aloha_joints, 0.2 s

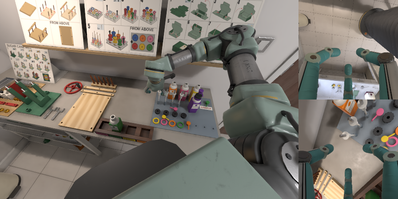R joints 101 45 -116 120 -147 98 88, 504 -275 222, 35 -27 -90, -70 56 -45, 71, tips 0 -43 146, 38 22 146, -38 22 146. L joints 14 130 14 103 -93 133 -117, 269 425 584, 0 0 -100, 5 -100 0, 40, tips 0 28 146, 24 -14 146, -24 -14 146. Torso joints 463. Head -25 50. Camera 94 -32 694, 58 -28 -77, -43 -90 0
[0.244, 2.264, 0.247, 1.800, -1.624, 2.327, -2.037, 0.28, 0.000, 0.028, 0.146, 0.024, -0.014, 0.146, -0.024, -0.014, 0.146, 1.762, 0.784, -2.020, 2.098, -2.568, 1.710, 1.543, 0.50, 0.000, -0.043, 0.146, 0.038, 0.022, 0.146, -0.038, 0.022, 0.146, 0.463, -0.443, 0.873]

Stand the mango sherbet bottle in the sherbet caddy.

[0.243, 2.264, 0.248, 1.800, -1.624, 2.327, -2.036, 0.28, 0.000, 0.028, 0.146, 0.024, -0.014, 0.146, -0.024, -0.014, 0.146, 1.775, 0.930, -2.038, 2.046, -2.569, 1.621, 1.408, 0.50, 0.000, -0.043, 0.146, 0.038, 0.021, 0.147, -0.038, 0.022, 0.146, 0.463, -0.442, 0.873]
